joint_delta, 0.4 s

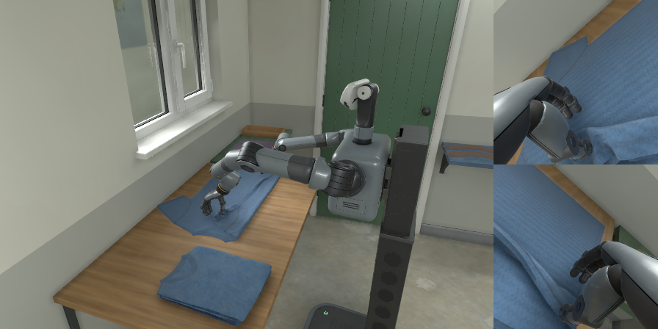R joints 26 70 -35 86 68 -46 11, 620 -458 32, -5 0 -100, 99 11 -5, 45, tips 17 16 123, 26 77 125, 6 78 125, -15 78 121. L joints 99 28 -122 63 -93 38 -108, 674 40 31, -4 0 -100, -99 -9 4, 46, tips 17 -15 124, 26 -78 125, 6 -78 125, -15 -78 121. Torso joints 634. Base. Camera -100 1208 895, 42 -81 -41, -90 -44 -3

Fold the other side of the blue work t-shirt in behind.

R473513500519477569523501t500500500i500500500m500500500r500500500 L525485468526421480611501t500500500i500500500m500500500r500500500 T499
